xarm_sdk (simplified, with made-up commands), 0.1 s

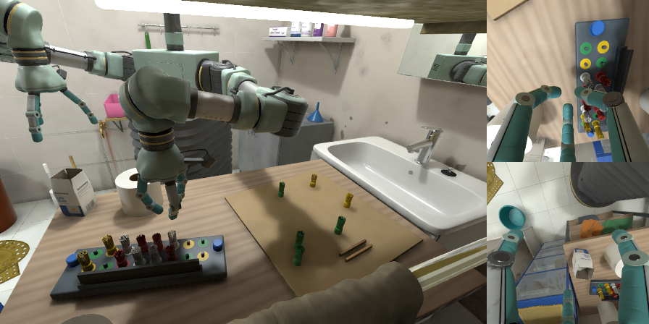R 449 -81 202, 0 0 -100, 0 100 0, 142, tips 0 -82 147, 71 41 147, -71 41 147. L 498 306 91, 0 0 -100, 54 84 0, 25, tips 0 21 147, 18 -10 146, -18 -10 147. Base. Camera 784 590 413, -81 -32 -48, -38 92 3
right.set_servo_cartesian([448.7, -81.0, 202.1, -179.9, -0.1, 180.0])
right.set_gripper_position(850)
right.move_thumb(0.0, -81.8, 146.7)
right.move_index(70.7, 40.8, 146.7)
right.move_middle(-70.7, 40.8, 146.7)
left.set_servo_cartesian([497.8, 306.2, 91.2, 179.9, 0.2, 147.5])
left.set_gripper_position(150)
left.move_thumb(0.0, 20.8, 146.6)
left.move_index(17.5, -10.2, 146.4)
left.move_middle(-18.0, -10.2, 146.6)
base.move(0.0, 0.0, 0.0)

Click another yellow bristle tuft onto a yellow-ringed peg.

right.set_servo_cartesian([448.7, -81.2, 201.9, -180.0, -0.1, 180.0])
left.set_servo_cartesian([446.4, 346.2, 91.7, 180.1, -0.1, 147.4])
left.set_gripper_position(151)
left.move_thumb(0.0, 20.9, 146.6)
left.move_index(17.7, -10.4, 146.5)
left.move_middle(-18.1, -10.0, 146.9)
base.move(-0.1, 0.0, 0.0)
